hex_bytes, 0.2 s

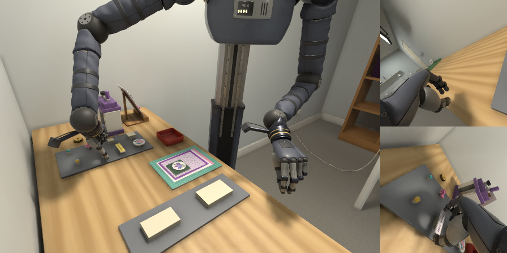R -321 440 658, 26 94 22, -59 -3 80, 42, tips 15 7 124, 15 85 125, 6 44 69, -10 41 61, -21 40 55. L 272 403 439, 1 88 -48, 4 48 88, 13, tips 15 -33 125, 24 -60 126, 6 -60 125, -10 -41 66, -21 -39 60. Base. Camera 477, 1 45 89, 100 -2 0

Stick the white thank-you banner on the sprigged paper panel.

7BD7F976F8187FE842B70800800800800800800800800800800800800800800800800800800800800800DD8800800800800800800800800800800800800800800800800800800
